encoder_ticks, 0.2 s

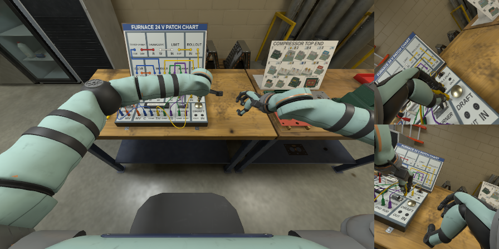R joints 47 79 -45 130 61 -60 105, 476 -204 217, 17 45 -88, 98 -13 13, 23, tips 13 15 91, 13 64 92, 5 37 62. L joints 88 19 -77 75 66 -85 107, 590 -63 172, 13 -3 -99, -99 1 -13, 4, tips 13 -29 105, 21 -43 106, 6 -48 105. Torso joints 287. Base. Head 0 49. Camera 114 -3 586, 59 0 -80, 0 -100 0
2579,2952,1538,3525,2742,1369,3246,23,13,15,91,13,64,92,5,37,62,3050,2269,1170,2900,2802,1077,3261,4,13,-29,105,21,-43,106,6,-48,105,287,0,0,2048,2048,2603

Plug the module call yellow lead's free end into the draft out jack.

2586,2956,1523,3524,2734,1354,3203,23,13,15,91,13,63,92,5,37,62,3038,2288,1136,2949,2789,1057,3315,0,16,-46,99,18,-35,102,5,-40,101,286,0,0,2048,2049,2602
